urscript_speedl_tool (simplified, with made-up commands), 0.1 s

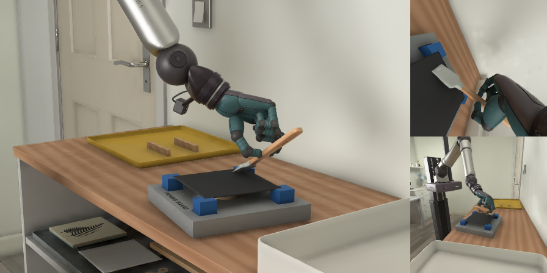R 113 308 1191, 34 79 -51, 88 -8 46, 4, tips 18 33 106, 19 59 109, 6 45 63, -10 43 56, -22 42 51. Base. Camera 419, 0 22 98, 100 0 0

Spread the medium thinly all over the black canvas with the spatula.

speedl(in_tool([0.013, -0.004, -0.010, 0.00, 0.00, 0.00]), a=5)
rq_move(255)
set_thumb([0.000, 0.000, 0.000])
set_index([0.000, 0.000, 0.000])
set_middle([0.000, 0.000, 0.000])
set_ring([0.000, 0.000, 0.000])
set_little([0.000, 0.000, 0.000])
set_base([0.000, 0.000, 0.00])
